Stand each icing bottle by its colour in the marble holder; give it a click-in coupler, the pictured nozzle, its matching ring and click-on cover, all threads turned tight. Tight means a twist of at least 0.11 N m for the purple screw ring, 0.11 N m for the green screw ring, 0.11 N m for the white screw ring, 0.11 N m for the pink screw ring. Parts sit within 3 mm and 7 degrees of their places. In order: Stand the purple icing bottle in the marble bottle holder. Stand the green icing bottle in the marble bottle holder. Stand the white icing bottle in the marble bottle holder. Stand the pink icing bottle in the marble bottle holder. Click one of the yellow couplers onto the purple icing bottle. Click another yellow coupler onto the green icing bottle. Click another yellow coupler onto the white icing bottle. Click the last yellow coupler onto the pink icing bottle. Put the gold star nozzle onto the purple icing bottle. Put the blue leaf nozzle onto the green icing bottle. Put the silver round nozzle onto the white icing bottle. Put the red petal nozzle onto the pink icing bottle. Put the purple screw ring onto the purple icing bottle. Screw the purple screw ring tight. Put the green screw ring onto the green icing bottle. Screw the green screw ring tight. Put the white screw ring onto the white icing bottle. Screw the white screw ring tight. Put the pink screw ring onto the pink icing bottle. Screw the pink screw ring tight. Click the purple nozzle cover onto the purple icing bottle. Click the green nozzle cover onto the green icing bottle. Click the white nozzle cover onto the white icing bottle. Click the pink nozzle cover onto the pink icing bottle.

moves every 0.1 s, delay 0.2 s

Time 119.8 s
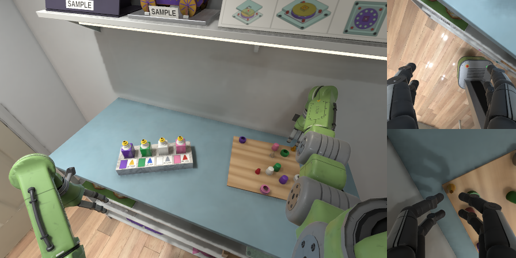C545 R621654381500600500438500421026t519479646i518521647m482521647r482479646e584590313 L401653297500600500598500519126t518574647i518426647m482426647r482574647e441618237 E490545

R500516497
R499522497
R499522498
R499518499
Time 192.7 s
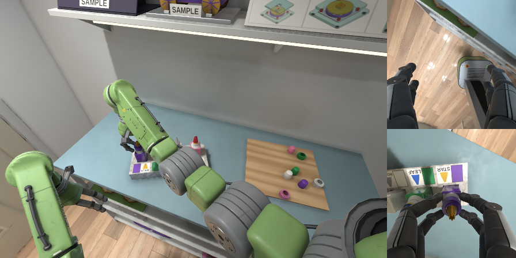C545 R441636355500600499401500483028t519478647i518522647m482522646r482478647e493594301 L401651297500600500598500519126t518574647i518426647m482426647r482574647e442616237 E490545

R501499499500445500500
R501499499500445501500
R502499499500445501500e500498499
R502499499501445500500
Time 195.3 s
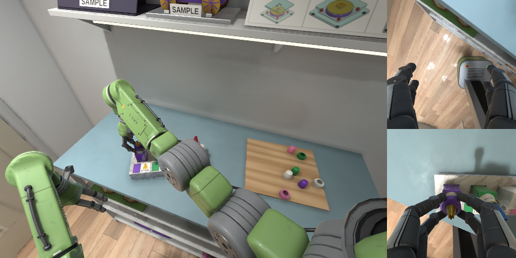C545 R441636355500600500598500519019t518483647i518518647m482516647r482483647e494585299 L401651297500600500598500519126t518574647i518426647m482426647r482574647e442616237 E490545

R502499499500503500500m500491496r500512496
R502499499500522500500
R502499499500544500500
R501499499500554500500i500487495m500490496
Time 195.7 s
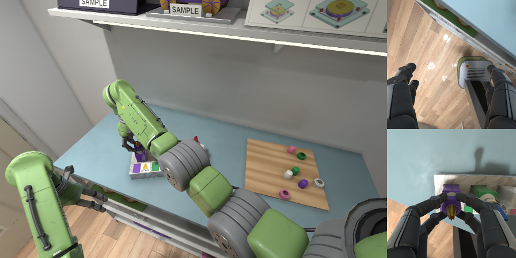C545 R441636355500600500598500517014t519486646i518516646m482515646r482486646e494585299 L401651297500600500598500519126t518574647i518426647m482426647r482574647e442616237 E490545

R501499499500555500500t500509497i500485495m500488496r500513496
R502499498500556500500t500510496i500484494m500487495r500514495
R502499498500556500500t500511496i500483493m500486494r500515494
R502499499500556500500r500516493
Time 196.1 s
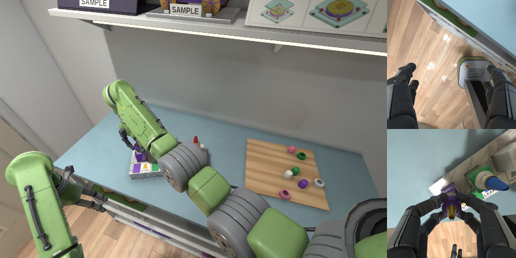C545 R441636355500600500585500448013t519486646i518515646m482515646r482486646e494588300 L401651297500600500598500519126t518574647i518426647m482426647r482574647e442616237 E490545

R502499499500556500500
R501499498500556500500r500516494
R501499498500556500500
R502499499500555500500
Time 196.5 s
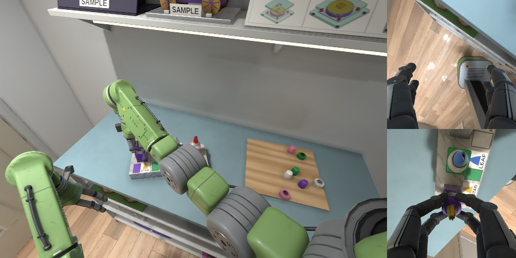C545 R441636355500600500519500402012t519487646i518515646m482514645r482486646e493591300 L401651297500600500598500519126t518574647i518426647m482426647r482574647e442616237 E490545

R502499499500556500500
R502499499500556500500
R502499498500556500500
R502499498499555500500
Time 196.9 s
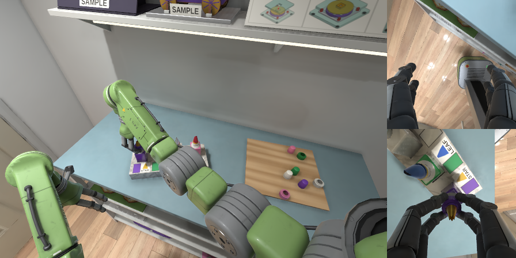C545 R441636355500600500441500420011t519487646i518515646m482514645r482486646e493594301 L401651297500600500598500519126t518574647i518426647m482426647r482574647e442616237 E490545

R501499499500555500500
R501499499500556500500
R502499498500556501500
R502499498500556501500
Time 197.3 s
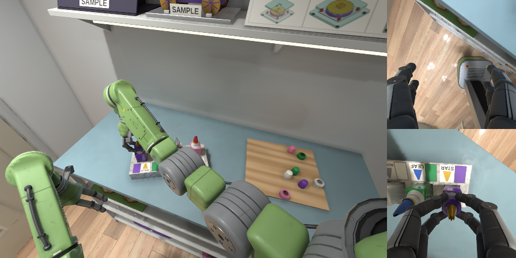C545 R441637355500600500401500489011t519487646i518515646m482514645r482486646e493595301 L401651297500600500598500519126t518574647i518426647m482426647r482574647e442616237 E490545

R502499499500556500500
R502499499500556500500
R502499499500556500500
R502499499500556500500
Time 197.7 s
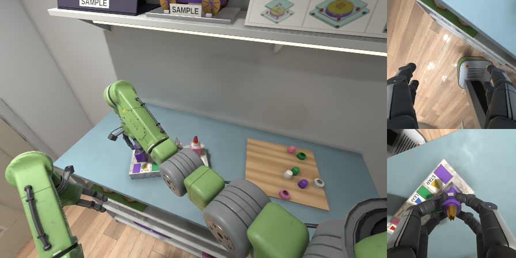C545 R441637355500600500425500566011t519487646i518515646m482514645r482486646e493596301 L401651297500600500598500519126t518574647i518426647m482426647r482574647e442616237 E490545

R502499499501552500500
R502499498501533500500
hold
Rt499508497i500486495m500488496r500513495
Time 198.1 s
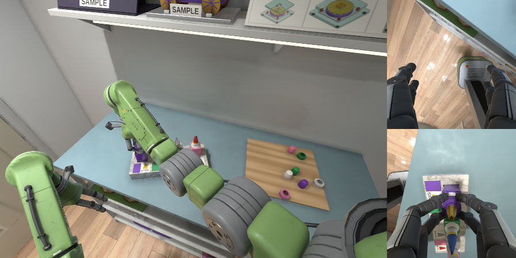C545 R441637355500600500496500600011t519487646i518515646m482514645r482486646e493597301 L402651297500600500598500519126t518574647i518426647m482426647r482574647e442616237 E490545

Rt499506498i500489496m500491497r500511496
Rt499505498i500491497m500493497r500508497
Rt500502499i500497499m500497499r500503499
Rt500500499i500500499m500500499r500499500
Rt500499500i500501500m500501500
Rt500498500i500501500m500501500r500499500
Rt500498500i500501500m500502500r500498500
Rt500493500i500505500m500506500r500494500
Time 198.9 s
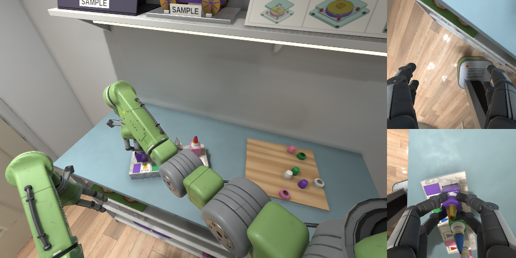C545 R441637355500600501507499600016t520485646i518517646m482516646r482484646e493597301 L401651297500600500598500519126t518574647i518426647m482426647r482574647e442616237 E490545

Rt499492500i500507500m500508500r500492500
Rt499493500i500507500m500508500
Rt499498500i500502500m500502500r500497500
R501499499500497500500
R501499499500477500500
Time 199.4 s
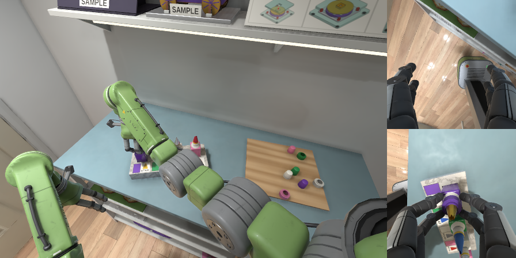C545 R441637355500600501507499600030t519477646i518523647m482523646r482478646e492597301 L401651297500600500598500519126t518574647i518426647m482426647r482574647e442616237 E490545

R502499499500456500500i500499500
R502499499500446500500
R502498499500445500500
R502499498500445500500
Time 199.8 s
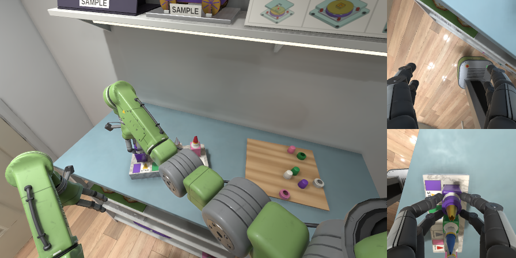C545 R441637355500600501474499597030t518478646i518523646m482523646r482477646e492597301 L401651297500600500598500519126t518574647i518426647m482426647r482574647e442616237 E490545

R502499499500444500500
R502499499500445500500
R501499499500445500500
R501499498500444500500
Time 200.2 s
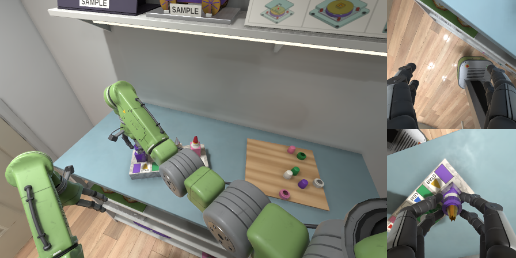C545 R441637355500600500411500547029t518478646i518523646m482523646r482477646e493596301 L401651297500600500598500519126t518574647i518426647m482426647r482574647e442616237 E490545

R501498499500444500500
R502499499500444500500
R502499498500445500500
R502499498500445500500e499497500
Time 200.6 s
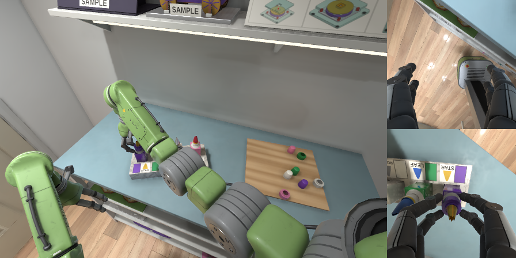C545 R441637355500600500406500467029t518478646i518523646m482523646r482477646e493594301 L401651297500600500598500519126t518574647i518426647m482426647r482574647e442616237 E490545

R502498499500444500500
R502499499500445500500
R501499499500445500500
R501500498500444500500
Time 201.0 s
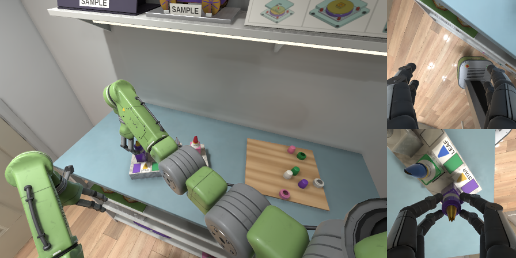C545 R441636355500600499461499408029t518478646i518523646m482523646r482477646e493593301 L401650297500600500598500519126t518574647i518426647m482426647r482574647e442616237 E490545

R502499498500445500500
R502499499500445500500
R501499499500444500500
R501499499500444501500e501497498
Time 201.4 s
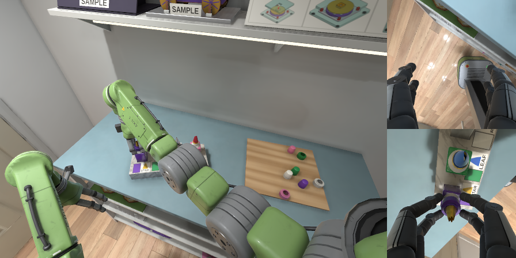C545 R441636355501600499541499409029t518478646i518523646m482523646r482477646e493590300 L401651297500600500598500519126t518574647i518426647m482426647r482574647e442616237 E490545

R502499499500445501500
R502499499500445500500
R502499499500448500500
R501499498500467500500
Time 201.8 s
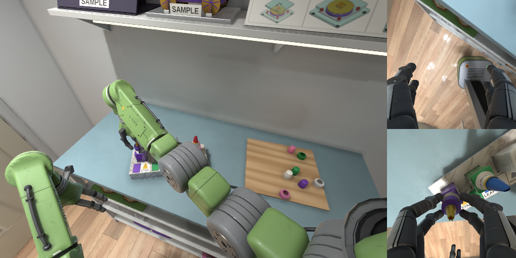C545 R441636355501600500595499468029t518478646i518523646m482523646r482477646e494588300 L401650297500600500598500519126t518574647i518426647m482426647r482574647e442616237 E490545

hold
hold
R502499499500500501500
hold
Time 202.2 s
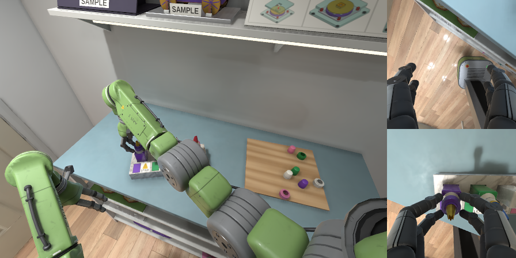C545 R441636355501600500598499517029t518478646i518523646m482523646r482477646e494585300 L401650297500600500598500519126t518574647i518426647m482426647r482574647e442616237 E490545

hold
Rt500502500i500498500m500499500r500503500
Rt500507500i500492500m500493500r500508500
R501499499t500501500i500498500m500499500r500502500
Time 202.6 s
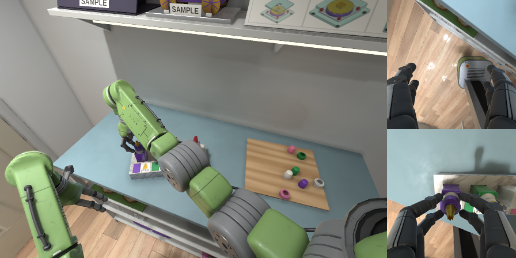C545 R441636355500600500598500518029t518478646i518523646m482523646r482477646e494586299 L401650297500600500598500519126t518574647i518426647m482426647r482574647e442616237 E490545

Rt500504499i500492498m500493499r500507498
Rt500503500i500497500m500498500r500503500
Ri500496501m500497501r500504501
Rt500498501i500502501m500497501r500498501
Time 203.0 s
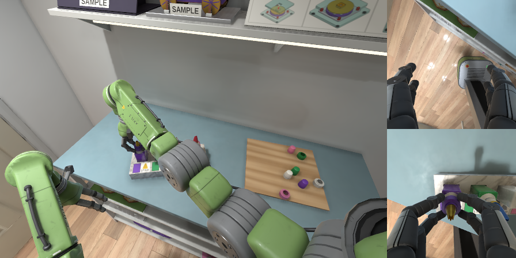C545 R441636355500600500598500517019t518482646i518517646m482518646r482483646e494586300 L401650297500600500598500519126t518574647i518426647m482426647r482574647e442616237 E490545

Rm500496501
Rt500503499i500495498m500497499r500505498
Rt500509497i500488496m500492496r500512496
R501499499500504500500
R501499499501523500500i500489496m500491496r500511496
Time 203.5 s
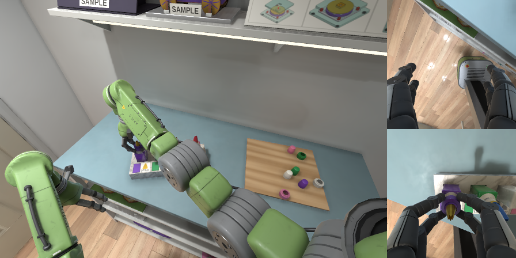C545 R441636355500600500598500517018t518482647i518516646m482515647r482484646e494586300 L401650297500600500598500519126t518574647i518426647m482426647r482574647e442616237 E490545

R502499499501543500500t500507497i500489496m500490496
R502499499500553500500t500508497i500488495r500511496
R502499499500555500500t500509497i500486495m500488496r500513496
R502500499500556500500t500510497i500484494m500487495r500514495
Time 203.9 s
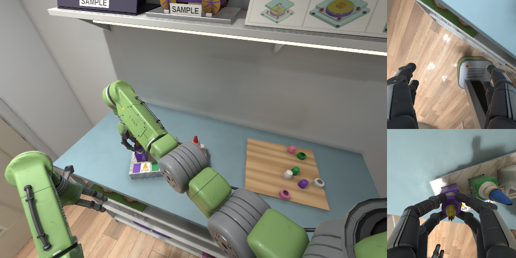C545 R441636355501600500597500475015t519484646i518515646m482514646r482486646e494588300 L401650297500600500598500519126t518574647i518426647m482426647r482574647e442616237 E490545

R502499499500555500500t500510496i500484493m500486494r500515494
R502499499500555500500
R502500499500555500500
R502500499500556500500
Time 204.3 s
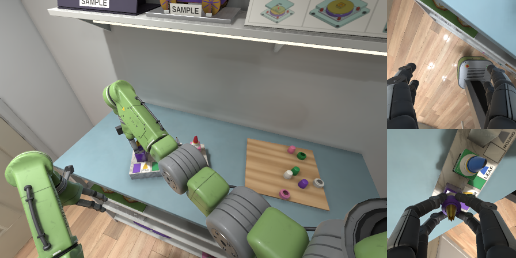C545 R441636355501600500548500412014t519485646i518514646m482514646r482486646e493591300 L402650297500600500598500519126t518574647i518426647m482426647r482574647e442616237 E490545

R502499499500556500500
R502499499500555500500
R502500499500555500500
R501499499500555500500
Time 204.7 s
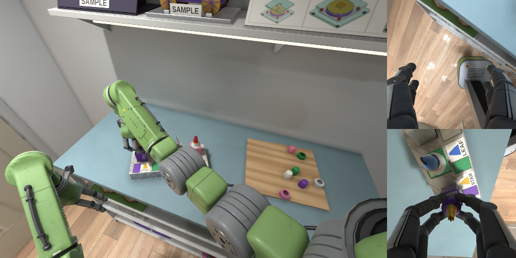C545 R441637355500600500468500405013t519485646i518514646m482513645r482487646e493593301 L402650297500600500598500519126t518574647i518426647m482426647r482574647e442616237 E490545

R501499498500556500500
R502499498500556500500
R502499499500556500500
R502500499500555500500
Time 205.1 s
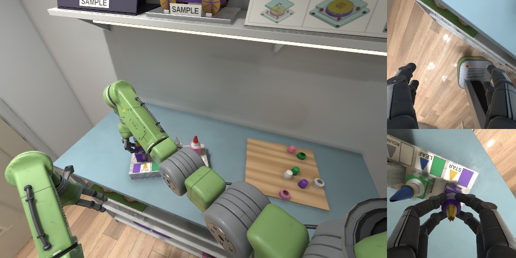C545 R441637355500600500408500460013t519485646i518514646m482513645r482487646e493595301 L401650297500600500598500519126t518574647i518426647m482426647r482574647e442616237 E490545

R502500498500555501500m500488495
R502499498500555501500
R502499498500555500500
R502499499500555500500t499509497i500487495m500489496r500512495
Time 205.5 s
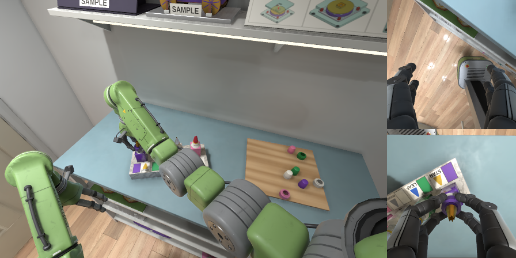C545 R441637355499600500408499540013t519485646i518514646m482514645r482487646e493596301 L401650297500600500598500519126t518574647i518426647m482426647r482574647e442616237 E490545

R501499499500556500500t499510496i500486494m500487495r500513494
R501499498500556500500i500485494
R502499498500553500500t500510496r500513494
R502499498500534500500i500485494m500486494r500513494
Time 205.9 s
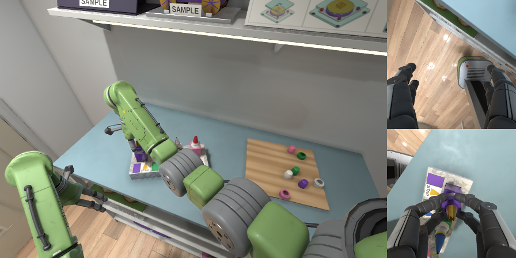C545 R441637355500600500465500594012t519485646i518513645m482514645r482488645e493596301 L401650297500600500598500519126t518574647i518426647m482426647r482574647e442616237 E490545

hold
hold
R502499498500502500500
hold
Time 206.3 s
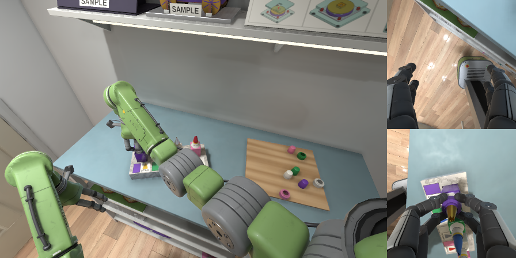C545 R441637355500600500504500600011t519486646i518513645m482513645r482488645e492597301 L401650297500600500598500519126t518574647i518426647m482426647r482574647e442616237 E490545

hold
Rt499507497i500488496m500490496r500510496
Rt500502499i500496499m500497499r500504499
Rt500499500i500501500m500501500r500499500
Rt500499500i500501500m500501500r500499500
Rt500498500i500502500m500501500r500498500
Rt500498500i500502500m500502500r500497500
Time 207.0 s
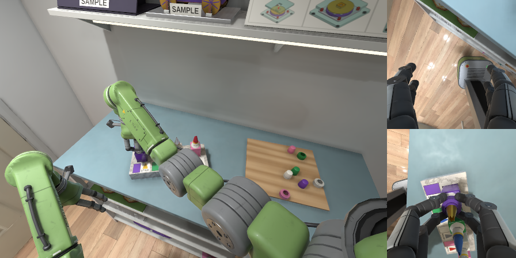C545 R441637355500600500504500600014t519485646i518514646m482515646r482488645e492597301 L401650297500600500598500519126t518574647i518426647m482426647r482574647e442616237 E490545

Rt500494500i500507500m500506500r500491500
Rt499491501i500510501m500509501r500488501
Rt499494501i500512501m500510501r500487501
Rr500493501
R502497499i500502501m500502501r500498501
